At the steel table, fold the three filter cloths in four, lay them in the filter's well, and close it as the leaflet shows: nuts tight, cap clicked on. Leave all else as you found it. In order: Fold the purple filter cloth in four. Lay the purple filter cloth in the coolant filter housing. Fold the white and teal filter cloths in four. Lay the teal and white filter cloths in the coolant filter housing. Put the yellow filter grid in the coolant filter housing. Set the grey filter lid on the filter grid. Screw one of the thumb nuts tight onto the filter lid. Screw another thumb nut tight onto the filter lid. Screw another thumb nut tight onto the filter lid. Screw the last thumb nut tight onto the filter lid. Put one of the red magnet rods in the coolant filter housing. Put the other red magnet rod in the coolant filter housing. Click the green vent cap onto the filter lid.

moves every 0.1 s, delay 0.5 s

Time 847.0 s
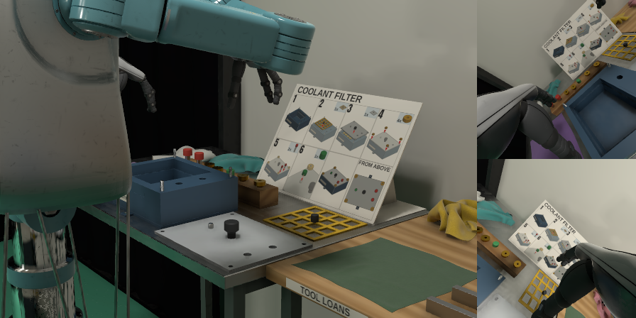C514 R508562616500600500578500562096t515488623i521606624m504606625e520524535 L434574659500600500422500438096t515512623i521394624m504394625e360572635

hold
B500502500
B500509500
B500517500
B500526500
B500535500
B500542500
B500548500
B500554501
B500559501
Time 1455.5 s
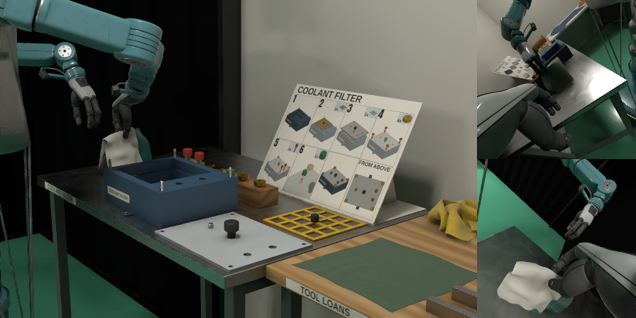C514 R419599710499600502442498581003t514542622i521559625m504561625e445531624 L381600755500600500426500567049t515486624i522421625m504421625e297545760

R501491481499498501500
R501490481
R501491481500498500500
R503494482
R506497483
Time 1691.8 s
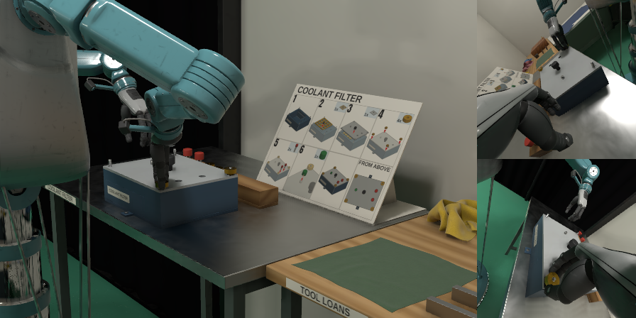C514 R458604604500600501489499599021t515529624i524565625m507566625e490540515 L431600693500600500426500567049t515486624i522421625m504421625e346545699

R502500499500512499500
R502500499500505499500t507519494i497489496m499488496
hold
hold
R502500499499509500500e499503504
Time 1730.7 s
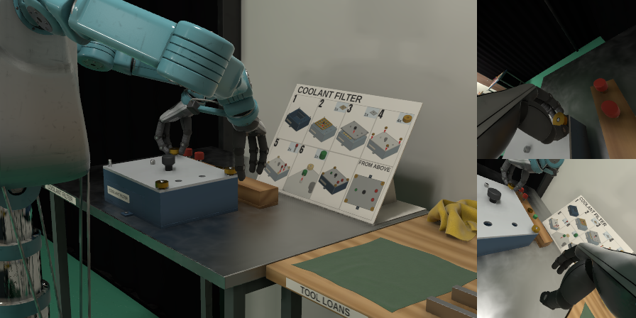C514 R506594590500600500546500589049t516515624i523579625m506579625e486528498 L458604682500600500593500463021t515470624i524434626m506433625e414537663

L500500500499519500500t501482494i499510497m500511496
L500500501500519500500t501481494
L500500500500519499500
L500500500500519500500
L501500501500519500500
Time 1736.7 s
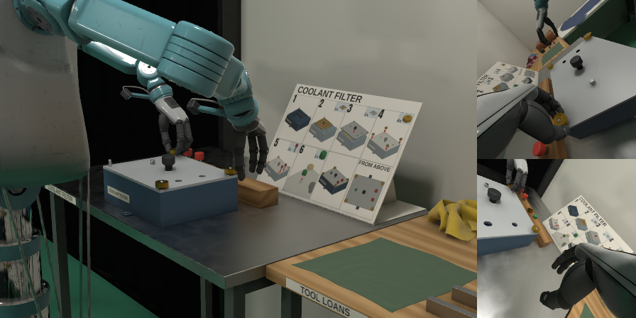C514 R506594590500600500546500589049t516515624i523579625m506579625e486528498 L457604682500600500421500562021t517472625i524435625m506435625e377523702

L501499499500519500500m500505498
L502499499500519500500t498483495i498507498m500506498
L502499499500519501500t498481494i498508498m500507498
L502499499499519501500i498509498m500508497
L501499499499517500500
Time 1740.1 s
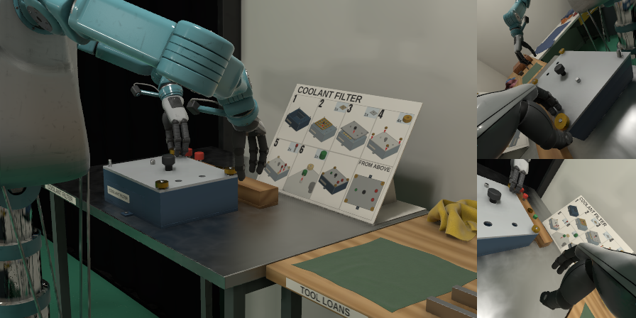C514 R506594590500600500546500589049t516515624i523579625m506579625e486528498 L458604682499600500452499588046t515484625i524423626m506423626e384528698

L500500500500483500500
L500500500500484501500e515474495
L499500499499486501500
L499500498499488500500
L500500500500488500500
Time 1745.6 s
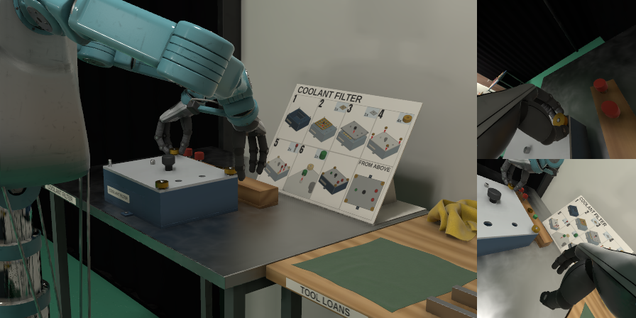C514 R506594590500600500546500589049t516515624i523579625m506579625e486528498 L458604682499600500593501462021t515471624i524435626m506434625e415535663

L501500499500520500500i498510497m501510497
L501500499500519499500
L501500499500519499500t500485496i499510497m500509497
L501500499499520500500
L501500500499520500500
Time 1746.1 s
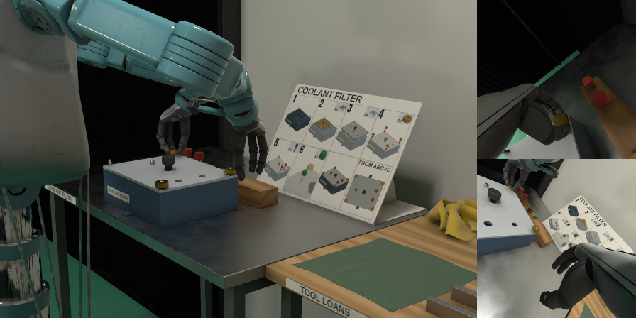C514 R506594590500600500546500589049t516515624i523579625m506579625e486528498 L458604682499600500576500435021t516471624i524435626m505434625e410536671

L501500499500519500500t501486495i498509497e492494512
L501500499500519500500t501486496
L501500499500519500500
L500500499499520499500t501484495
L500500499499520499500t501483495i499510497m500510496
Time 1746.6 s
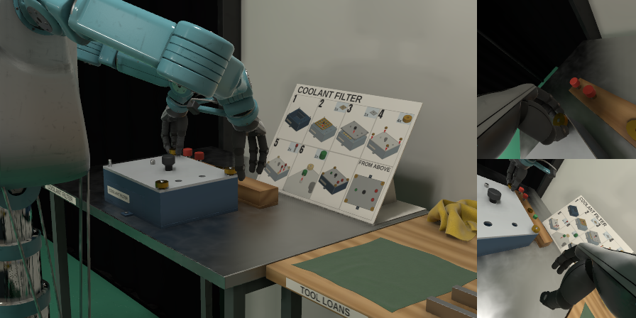C514 R506594590500600500546500589049t516515624i523579625m506579625e486528498 L458604682499600500549500413021t515471624i524435626m506434626e405536678

L500500499500519500500t502482495
L500500499500519500500e492492511
L501500499500519500500
L501500500499519500500
L500500500499519500500
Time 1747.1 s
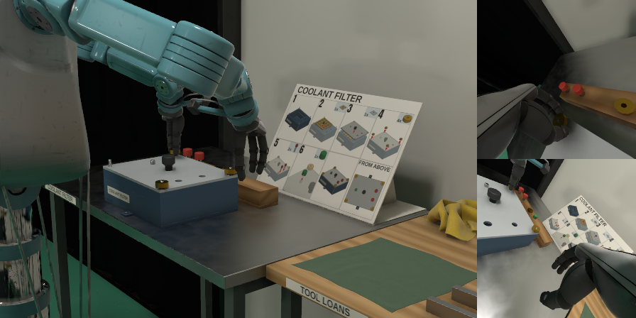C514 R506594590500600500546500589049t516515624i523579625m506579625e486528498 L458604682500600500519500402021t515471624i524435625m506434626e400533685

L500500499500519500500
L501500499500519500500t501483495
L501500500499519500500e489491510
L500500500499519499500
L500500500500519499500
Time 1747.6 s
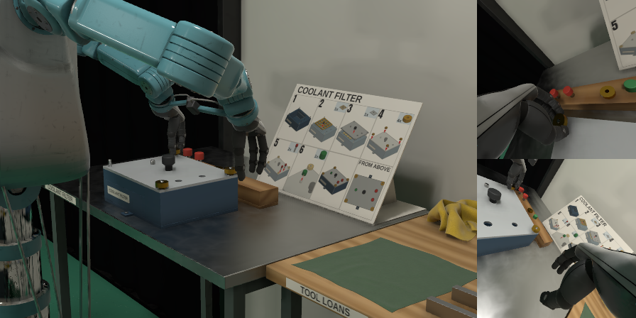C514 R506594590500600500546500589049t516515624i523579625m506579625e486528498 L458604682500600500481499402021t515471624i524436625m506434625e395530691

L500500500500519500500
L500500500500519500500t501484495i498508497m500508497
L500500500500519500500
L500500500499518500500e491491507
L501499500499513500500t501482495i499509498m500509497
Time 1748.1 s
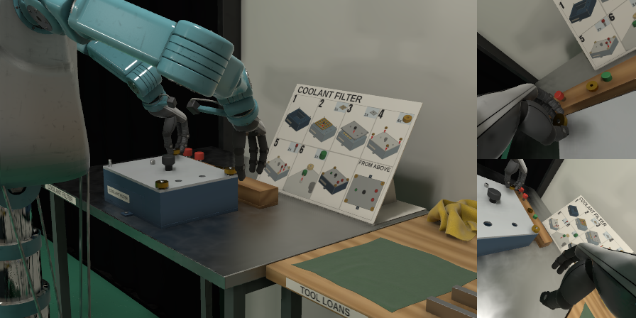C514 R506594590500600500546500589049t516515624i523579625m506579625e486527498 L458604682500600500448500415021t515471624i524436625m506434625e389527696

L501499500500506500500t502480494i499510498m500510497
Lt502479493i499510497
Lt502480494
Lt501483495i498509497m501508497
L500500500500505500500i498508498
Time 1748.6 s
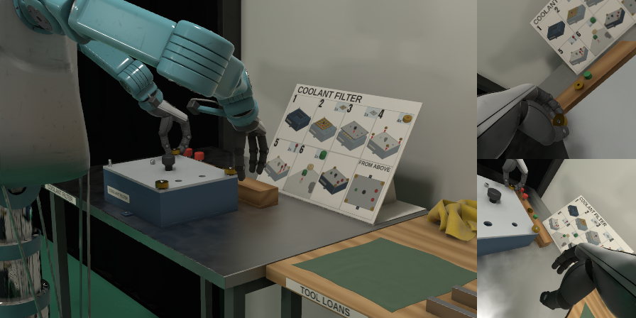C514 R506594590500600500546500589049t516515624i523579625m506579625e486527498 L458604682500600500424499435021t515472624i523436625m506435625e383523700

L500500500500513500500t501484495i499507498
L500500500500518500500i499507498m500507497
L500500500499519500500t501485496
L500500500499519500500
L500500500500519499500t502484496e496489504
L501499500500519499500
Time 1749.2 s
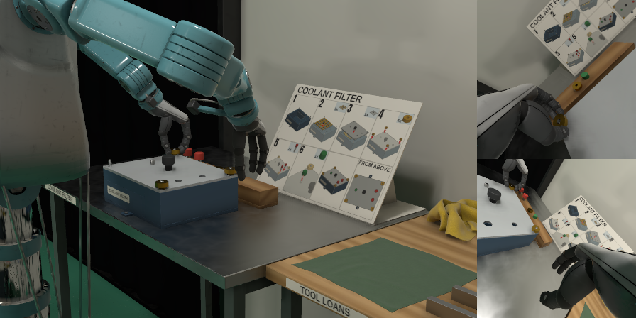C514 R506594590500600500546500589049t516515624i523579625m506579625e486527498 L458604682499600500419499441021t515472624i524436625m506435626e382522701

L501499500500518500500t502483495
L501500500500518500500
L500500500500519500500
L500500500500519500500e510484497
L500500499499519501500e514484495
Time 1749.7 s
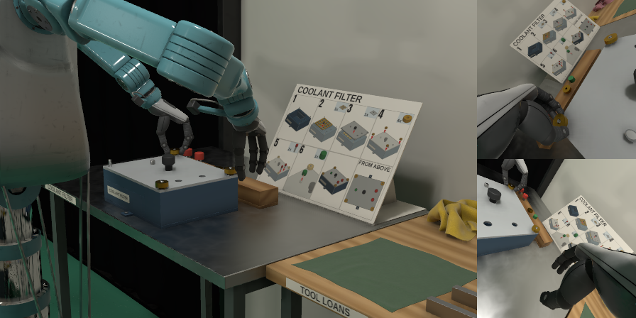C514 R506594590500600500546500589049t516515624i523579625m506579625e486528498 L458604682500600500404500472022t515472624i524436625m507435625e378518703

L501500499499516500500
L501500500500511499500
L502499501501507500500t501482495i499508498e508494496
L501500500501506500500t500481494e494508503
L501500500500507500500t499482494e487516506
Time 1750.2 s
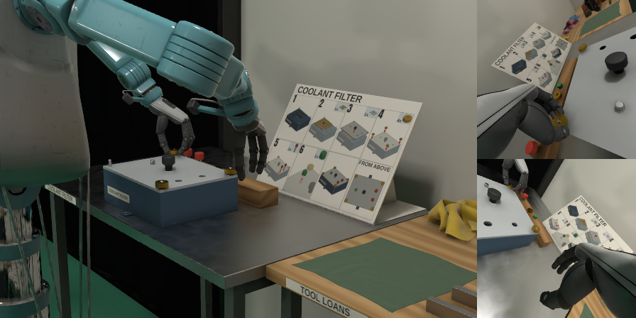C514 R506594590500600500546500589049t516515624i523579625m506579625e486528498 L458604682500600500400500503021t516472624i524436625m507435625e380511703

L501500500500508500500m500506498
L501500500500512500500t499483495
L501499500499517500500
L501499500499519500500
L501499500500520500500
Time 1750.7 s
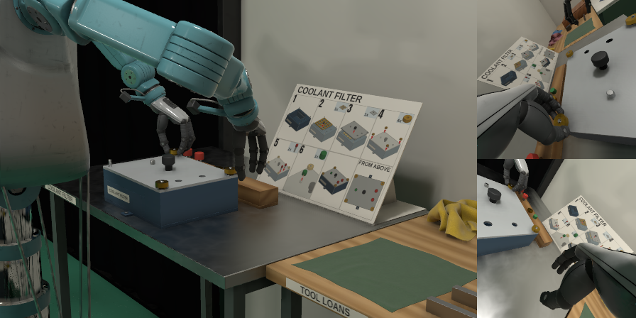C514 R506594589500600500546500589049t516515624i523579625m506579625e486528498 L458604682500600500404500526021t517473624i524436625m507436625e384507702

L501499500500520500500
L501499500500519500500
L501499500500519500500
L501499500500519500500
L501499500500519500500
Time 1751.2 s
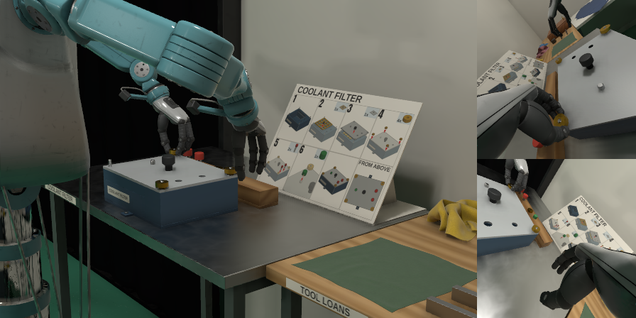C514 R506594590500600500546500589049t516515624i523579625m506579625e486528498 L458604682500600499413500549022t516473624i524437625m507436625e377520703

L501499500500520500500
L501499501500520500500e519503490
L502499501500519500500
L502499500500519500500
L501499500500519500500
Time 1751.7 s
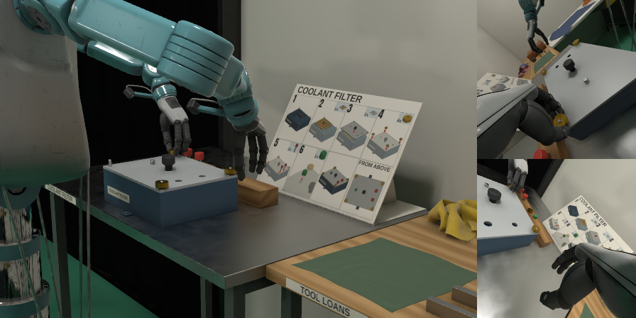C514 R506594590500600500546500589049t516515624i523579625m506579625e486528498 L458604682500600500435500576022t516473624i524437625m507436625e380527700

L501499500500519500500t498484495m500505498
L502499500500518501500
L501499500500512501500
hold
hold
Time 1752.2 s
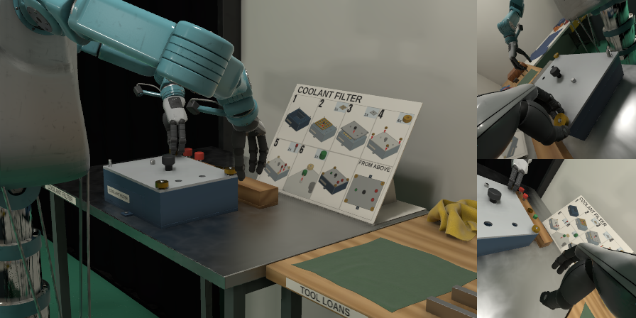C514 R506594590500600500546500589049t516515624i523579625m506579625e486528498 L458604682500600500465500594022t517472624i525436626m507436625e389529695

Lt498487497i498507498m499505499
Lt499496499i499502499m500502499
Lt500501500i500499500m500499500
Lt500501500i500499500
Lt500502500i500498500m500498500
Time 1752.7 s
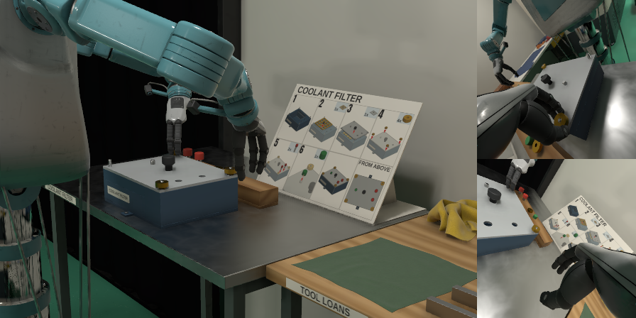C514 R506594590500600500546500589049t516515624i523579625m506579625e486528498 L458604682500600499489501599022t517472624i525436626m507435625e397531689

L500500500t500502500i500498500m500497500
Lt499505500i500493500m500493500
Lt499510500i499488500m500490500
Lt499508500i499491500
Lt499505500
hold
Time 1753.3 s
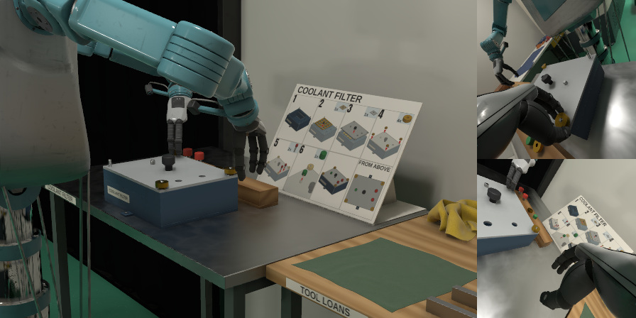C514 R506594590500600500546500589049t516515624i523579625m506579625e486528498 L458604682500600499489501599027t517475624i525433626m507433626e397530689

hold
Lt499500500
Li500501500m499500500
L500500499500498500500
L500500499500487500500
L500500500500475500500e473494522
L499500501500469500500
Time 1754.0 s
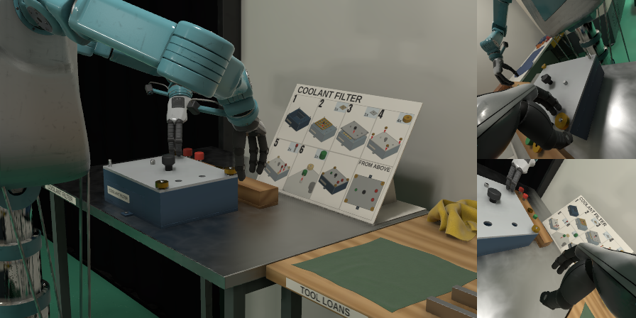C514 R506594590500600500546500589049t516515624i523579625m506579625e486528498 L458604682500600499489501599046t516484624i524422626m507423626e397531689

L499499501500468500500
L500500500500468500500
L500500500500469500500
L500500500500469500500e483483512
L500499500500469499500
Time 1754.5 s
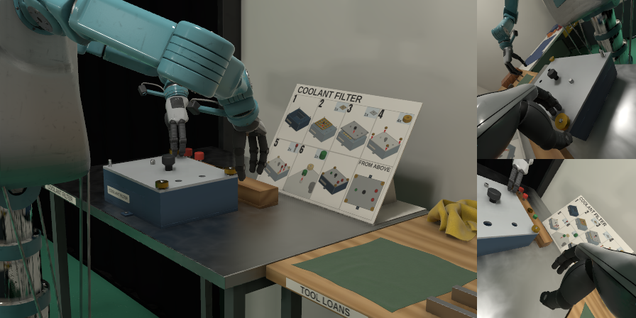C514 R506594590500600500546500589049t516515624i523579625m506579625e486528498 L458604682499600500466500594046t515484624i524423626m506423626e391530693

L500499500500474499500
L500500499499480500500e505475502
L500500500499482500500e514473498
L500500500500483500500e512476497
L500500499500485501500
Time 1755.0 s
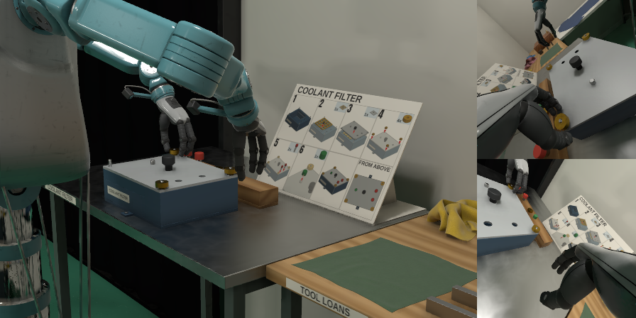C514 R506594590500600500546500589049t516515624i523579625m506579625e486528498 L458604682499600500420499559046t515484624i524423626m506423626e378524702

L500500498499486501500
L500500500499485500500
L500500501500484500500
L500500501501480500500
L501500501501473500500
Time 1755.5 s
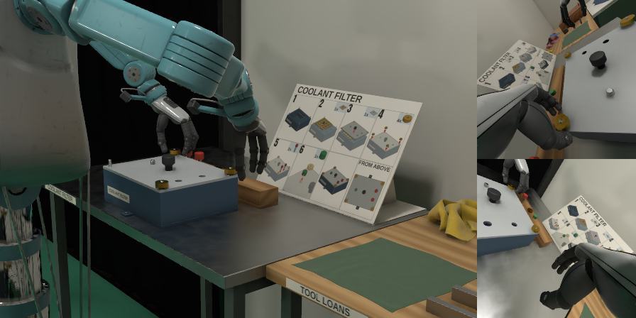C514 R507594590500600500546500589049t516515624i523579625m506579625e486528498 L458604682500600500405500530046t515484624i524423626m506423626e381511703

L501500501500469499500
L500499501500468499500
L500500500501468500500
L500500499501468500500
L500500499500469500500e518511489
